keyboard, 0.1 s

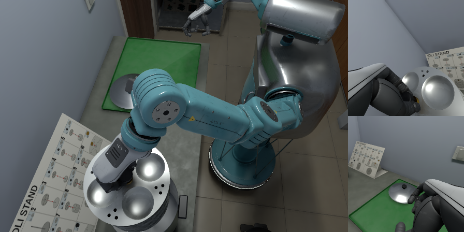R 86 730 850, 2 84 -54, -100 0 -3, 29, tips 17 17 107, 16 77 108, 6 44 74. L -117 483 148, 1 100 0, 76 -1 65, 14, tips 20 -27 125, 17 -57 127, 5 -54 126. Base. Camera 989, -2 86 52, 100 2 0

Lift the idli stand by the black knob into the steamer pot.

L> x14
